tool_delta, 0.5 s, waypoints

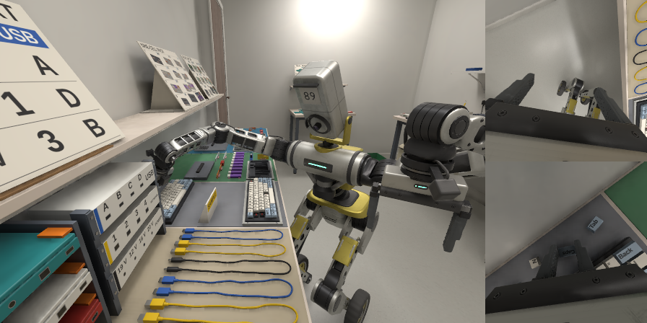R -383 414 815, -48 84 25, 46 0 89, 30. L 304 286 355, 0 100 0, -82 0 57, 110. Base. Camera 1239, -1 35 94, 100 4 0

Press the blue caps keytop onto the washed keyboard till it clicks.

R494526436528507460499 L500500500 B500500500
